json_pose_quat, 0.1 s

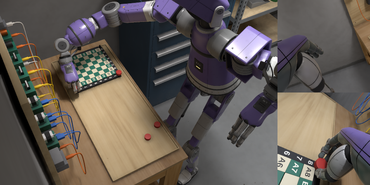R 475 -391 46, 0 4 -100, 34 94 3, 23, tips 15 28 124, 24 66 125, 6 66 126, -10 43 55. L 302 384 434, 0 0 -100, -100 0 0, 96, tips 15 12 123, 21 -106 124, 4 -106 125, -13 -107 122. Base. Camera 914 570 1260, -42 -47 -77, -76 65 2
{"right": {"position": [0.475, -0.391, 0.046], "rotation": [0.003, -0.171, -0.985, -0.018], "gripper": 0.023, "thumb": [0.015, 0.028, 0.124], "index": [0.024, 0.066, 0.125], "middle": [0.006, 0.066, 0.126], "ring": [-0.010, 0.043, 0.055]}, "left": {"position": [0.302, 0.384, 0.434], "rotation": [0.001, 0.707, -0.707, 0.000], "gripper": 0.096, "thumb": [0.015, 0.012, 0.123], "index": [0.021, -0.106, 0.124], "middle": [0.004, -0.106, 0.125], "ring": [-0.013, -0.107, 0.122]}, "base": [0.000, 0.000, 0.000]}

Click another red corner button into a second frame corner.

{"right": {"position": [0.475, -0.391, 0.045], "gripper": 0.008, "thumb": [0.016, 0.038, 0.122], "index": [0.023, 0.061, 0.124], "middle": [0.006, 0.060, 0.124], "ring": [-0.010, 0.042, 0.056]}, "left": {"position": [0.302, 0.385, 0.433]}}
